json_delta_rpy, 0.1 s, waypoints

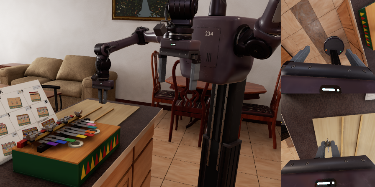R 300 -512 156, 0 0 -100, 54 -84 0, 17. L 478 185 409, 0 0 -100, 0 -100 0, 110. Base. Camera 1025 682 548, -62 -75 -24, -77 63 5

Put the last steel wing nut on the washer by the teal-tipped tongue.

{"right": {"position": {"x": 47.8, "y": 25.0, "z": 14.9}, "rotation": {"roll": 0.3, "pitch": 0.0, "yaw": 0.0}, "grip": 0.00}, "left": {"position": {"x": 0.0, "y": -0.2, "z": 0.1}, "rotation": {"roll": -0.1, "pitch": -0.1, "yaw": 0.0}}, "base": {"forward": 0.7, "left": -0.1, "turn_left": 0.0}}
